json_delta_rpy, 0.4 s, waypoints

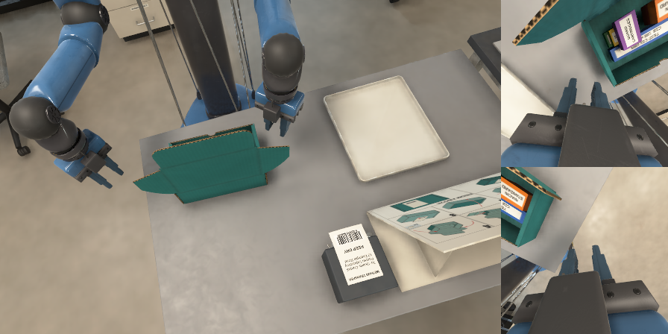R 489 -253 141, 10 11 -99, 70 -71 -1, 28. L 449 153 131, 3 -8 -100, -64 -77 4, 28. Base. Camera 862 73 805, -43 0 -90, 19 98 -10

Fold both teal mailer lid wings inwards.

{"right": {"position": {"x": 28.2, "y": 9.6, "z": 15.9}, "rotation": {"roll": 1.0, "pitch": -0.8, "yaw": 23.3}}, "left": {"position": {"x": 40.1, "y": 38.6, "z": 20.3}, "rotation": {"roll": -1.5, "pitch": -2.7, "yaw": -25.0}}, "base": {"forward": 0.0, "left": -0.1, "turn_left": 0.0}}
